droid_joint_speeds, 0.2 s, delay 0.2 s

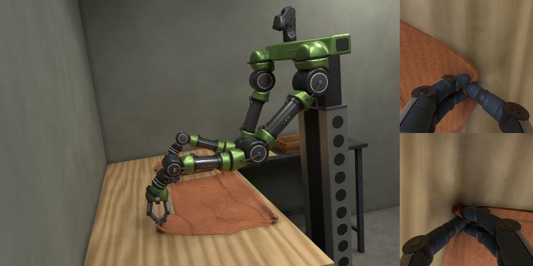R joints 12 15 97 12 -72 163, 617 -310 25, 3 0 -100, -99 -10 -3, 0, tips 0 -9 145, 12 3 147, -12 3 146. L joints -2 43 54 9 -56 165, 789 182 39, 3 0 -100, 97 -25 3, 0, tips 0 8 145, 12 -4 147, -12 -5 147. Torso joints 560. Base. Camera 958 1497 646, -27 -94 -20, -95 30 -12

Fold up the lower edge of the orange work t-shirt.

[0.02, -0.13, 0.23, 0.05, 0.06, -0.02, 1.00, 0.000, 0.000, 0.000, 0.000, 0.000, 0.000, 0.000, 0.000, 0.000, 0.01, -0.25, 0.68, -0.01, -0.27, 0.04, 1.00, 0.000, 0.000, 0.000, 0.000, 0.000, 0.000, 0.000, 0.000, 0.000, 0.000, 0.000, 0.000, 0.00]
